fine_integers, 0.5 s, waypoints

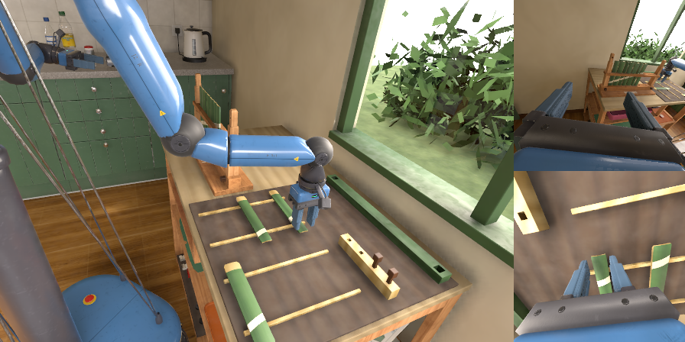R 328 -599 46, 0 0 -100, -77 64 0, 38. L 527 418 294, 54 -83 -14, -84 -55 0, 94. Base. Camera -319 -737 589, 78 35 -52, 45 -89 7
32756,-59940,4572,-13278,28450,-17,3774,52723,41812,29396,17537,-9499,15171,9400,0,0,0

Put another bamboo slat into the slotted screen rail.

32780,-59932,2272,-13306,28456,-79,3774,52739,41833,29380,17537,-9498,15171,9400,2,10,4
